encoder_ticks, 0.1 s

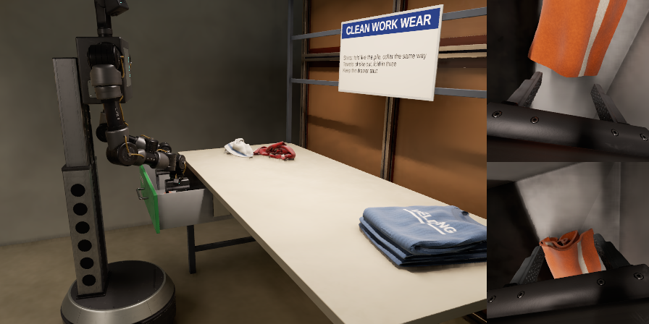R joints 2 4 -38 79 -21 -77 -41, 323 -72 686, -1 0 -100, -99 -16 1, 80. L joints -18 -1 -8 94 13 -76 -86, 272 225 686, -1 0 -100, -99 -17 1, 80. Torso joints 883. Base. Camera 295 -1889 1340, 19 95 -24, 98 -19 -1
2069,2091,1620,2943,1808,1168,1580,80,1844,2039,1957,3114,2198,1183,1072,80,883,0,0,2048

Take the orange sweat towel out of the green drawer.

2073,2096,1607,2943,1810,1168,1579,40,1844,2039,1957,3114,2195,1183,1070,40,883,0,0,2048
